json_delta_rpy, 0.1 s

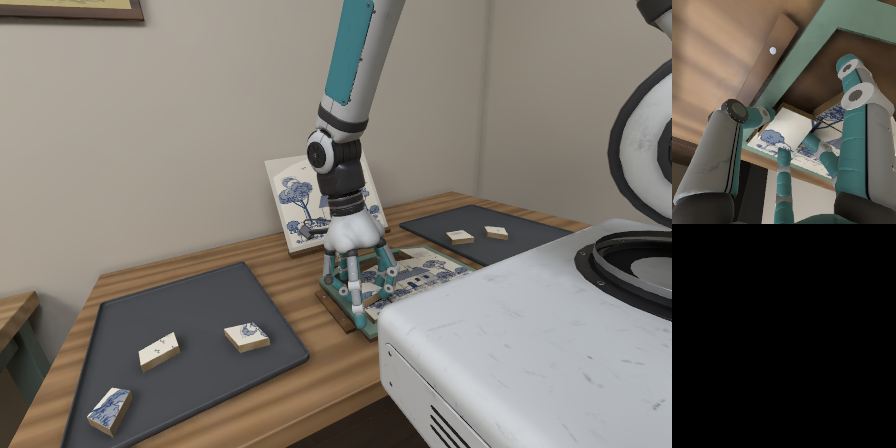R 416 79 36, -15 -9 -98, -30 -94 14, 45, tips 0 -31 146, 90 -29 144, 19 25 146, -18 24 146, -90 -29 145. Base. Camera -8 317 341, 86 -38 -34, -43 -90 -9

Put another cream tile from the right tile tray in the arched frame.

{"arm": {"grip": 0.28, "thumb": {"thumb_x": 0.0, "thumb_y": -2.0, "thumb_z": 0.5}, "middle": {"middle_x": 1.1, "middle_y": 2.0, "middle_z": 0.5}, "ring": {"ring_x": -1.0, "ring_y": 1.1, "ring_z": 0.5}}}
